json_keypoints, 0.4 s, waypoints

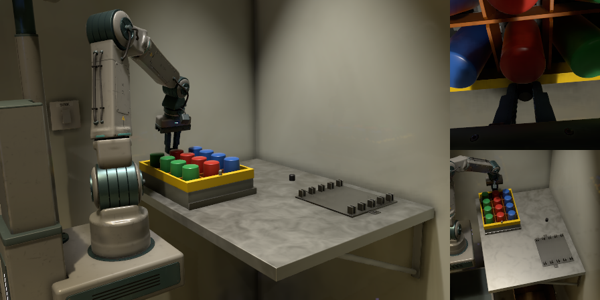R 373 319 106, 0 25 -97, -100 0 0, 19. Base. Camera -288 -1002 413, 54 81 -21, 83 -56 -3
{"arm": {"points": [373.6, 288.9, 222.2, 392.7, 319.5, 106.2, 354.1, 319.4, 106.2]}, "base": [0.0, 0.0, 0.000]}

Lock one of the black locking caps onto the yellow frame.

{"arm": {"points": [373.3, 289.3, 217.8, 383.3, 319.9, 101.8, 363.3, 319.8, 101.8]}, "base": [0.2, 0.0, 0.000]}
